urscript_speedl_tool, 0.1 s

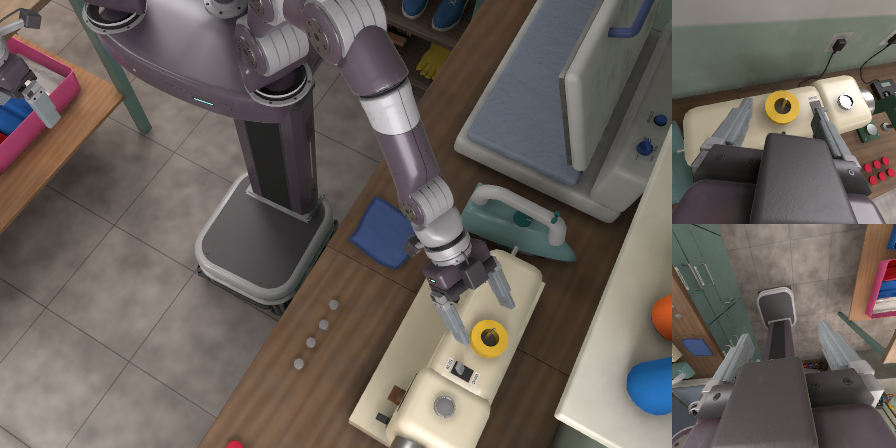R -525 802 598, 0 100 0, -89 0 46, 94. L 236 884 252, 46 64 -62, -80 0 -60, 86. Camera 2099, 0 91 42, 100 0 0

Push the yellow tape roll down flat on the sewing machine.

speedl(in_tool([0.000, 0.000, 0.000, 0.00, 0.00, 0.00]), a=5) # right
rq_move(0) # right
speedl(in_tool([-0.029, 0.000, -0.198, -0.02, -0.01, -0.03]), a=5) # left
rq_move(6) # left
